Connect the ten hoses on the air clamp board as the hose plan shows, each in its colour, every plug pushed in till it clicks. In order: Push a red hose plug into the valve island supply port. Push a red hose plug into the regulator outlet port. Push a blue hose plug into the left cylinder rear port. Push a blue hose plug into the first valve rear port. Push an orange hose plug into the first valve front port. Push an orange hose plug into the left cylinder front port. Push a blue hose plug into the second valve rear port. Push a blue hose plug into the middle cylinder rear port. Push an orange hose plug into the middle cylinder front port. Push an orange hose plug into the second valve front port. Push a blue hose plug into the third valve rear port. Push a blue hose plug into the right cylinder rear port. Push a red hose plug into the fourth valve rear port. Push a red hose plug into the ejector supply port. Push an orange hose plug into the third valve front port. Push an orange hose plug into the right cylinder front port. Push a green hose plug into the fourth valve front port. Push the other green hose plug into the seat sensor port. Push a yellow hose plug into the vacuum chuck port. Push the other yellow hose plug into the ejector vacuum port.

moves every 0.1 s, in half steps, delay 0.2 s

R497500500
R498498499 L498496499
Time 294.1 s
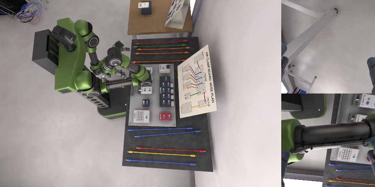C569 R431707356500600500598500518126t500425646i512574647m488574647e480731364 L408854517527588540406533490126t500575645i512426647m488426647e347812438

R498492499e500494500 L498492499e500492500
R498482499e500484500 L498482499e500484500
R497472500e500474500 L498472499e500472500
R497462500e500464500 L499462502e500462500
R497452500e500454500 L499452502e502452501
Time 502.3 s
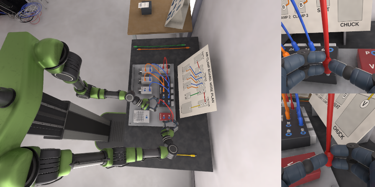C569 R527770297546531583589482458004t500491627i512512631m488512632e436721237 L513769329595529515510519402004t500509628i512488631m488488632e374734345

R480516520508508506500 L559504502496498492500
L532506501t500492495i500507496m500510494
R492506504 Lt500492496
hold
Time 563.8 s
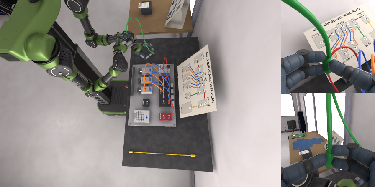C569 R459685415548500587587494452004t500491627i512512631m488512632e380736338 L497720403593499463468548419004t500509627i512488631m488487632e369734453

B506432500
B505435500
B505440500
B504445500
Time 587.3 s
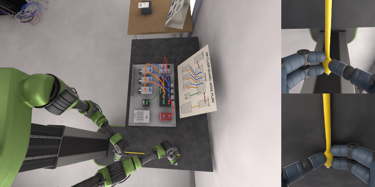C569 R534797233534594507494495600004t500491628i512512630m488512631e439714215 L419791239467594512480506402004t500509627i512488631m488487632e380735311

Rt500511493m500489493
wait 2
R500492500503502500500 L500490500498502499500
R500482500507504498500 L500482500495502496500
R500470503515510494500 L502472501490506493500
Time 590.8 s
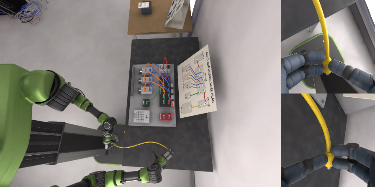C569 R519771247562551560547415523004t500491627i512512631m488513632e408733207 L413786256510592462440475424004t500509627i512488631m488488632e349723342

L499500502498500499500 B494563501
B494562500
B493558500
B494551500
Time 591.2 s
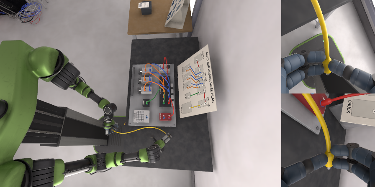C569 R518771274562551560547415524004t500491627i512512631m488513632e407733232 L412786283511591461440474424004t500509627i512488631m488488632e348723367

B496542501
B497530501
B498517500
hold
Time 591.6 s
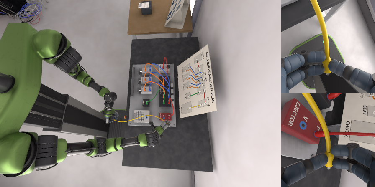C569 R517771293562551559547415524004t500491627i512512631m488513632e406733250 L411786301511591460441474424004t500509627i512488631m488488632e347723385

hold
hold
hold
hold
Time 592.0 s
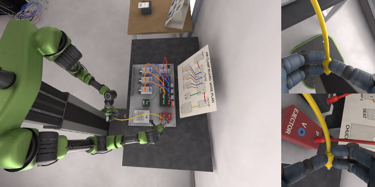C569 R517771292562551560547415523004t500491627i512512631m488513632e405733252 L411786301511591461440474424004t500509627i512488631m488488632e347723387

hold
hold
hold
hold
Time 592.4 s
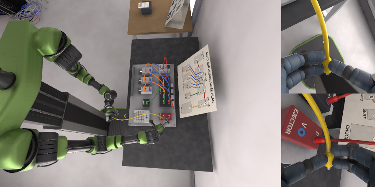C569 R517771293562551560547415524004t500491627i512512631m488513632e405733252 L411786302511591460440474424004t500509627i512488631m488488632e347723387

R495502504508504503500 L518496489496498492500
R490504513515508507500 L543490480489498484500
R484508521526514512500 L573484470483496472500
R481508525535518517500 L598478464480494464500
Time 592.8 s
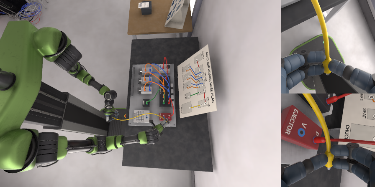C569 R517771294562550560549415521004t500491627i512512631m488513632e405733252 L414786301514590459440475424004t500509627i512488631m488488632e348723386

R478508529543522523500 L618472464477492457500
R478504529549524528500 L630468466476490452500
R479502527553526530500 L633464474477490447500
R483498525554528531500 L632464482480488447500
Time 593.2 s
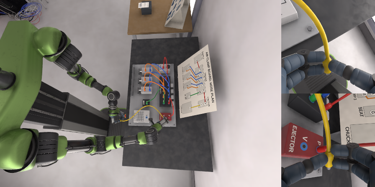C569 R514773299564543563560421493004t500491627i512512631m488513632e403733251 L434781294536578449438479425004t500509627i512488631m488488632e351726379

R486494522554528531500 L628464494483488447500t500491495i500508496m500510494
R489490517554528531500 L620466504486486446500t500492496
R492488511556526532500 L612468515490486447500i500507496m500509495
R495486506554526534500 L604472522492484448500t500491495i500508496m500510494
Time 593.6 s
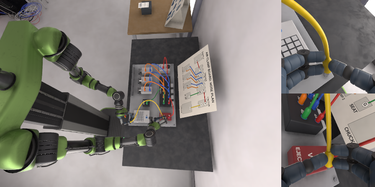C569 R512772302567537565569436465004t500491627i512512631m488513632e401734251 L453776293557561445438488423004t500509627i512488631m488488632e355729373

R498486503554524534500 L597478528495484451500t500492496
R502488501554522534500 L589486532498484453500i500507496m500509495
R504492498550520530500 L573496536500484460500
R505498494543518526500 L557506534503486467500
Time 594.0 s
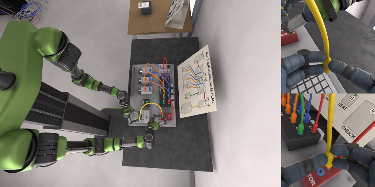C569 R512770303570530565572468438004t500491627i512512631m488513632e400734250 L471772298577539449444503417004t500509628i512488631m488487632e358731369

R503508492532514517500 L538516526501488476500
R502514494521510511500 L522522517502492484500
R501512496514506505500 L510520510
R500508497 L504512505501498496500
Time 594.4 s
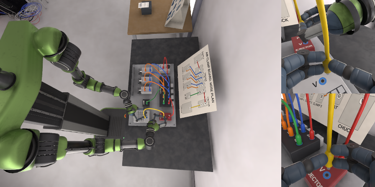C569 R513771302572526565569486429004t500491627i512512631m488513632e401734249 L478773302584529454450511414004t500509628i512488631m488487632e360732366

hold
hold
R497498500
hold
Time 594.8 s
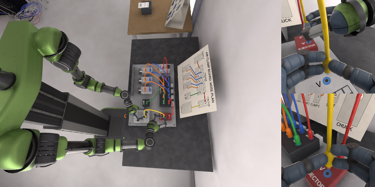C569 R513772302572525565568489428004t500491627i512512631m488513632e402734249 L479775302585528455451512414004t500509628i512488631m488487632e361732366

hold
hold
R499498502
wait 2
R498504503500498500500 L498502499
R498508503498498499500 L500508500
R499514504 L500514500
R501518506500498497500 L500518503503500500500
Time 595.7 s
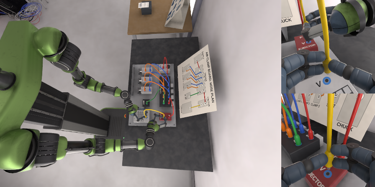C569 R513772302572525565569489428004t500491627i512512631m488513632e402733249 L479775302585528455451512414004t500509628i512488631m488487632e361732366

R501520506500498497500 L500518503
R502518504 L500516503
R500516503 L499514502
R499514502 L499514502
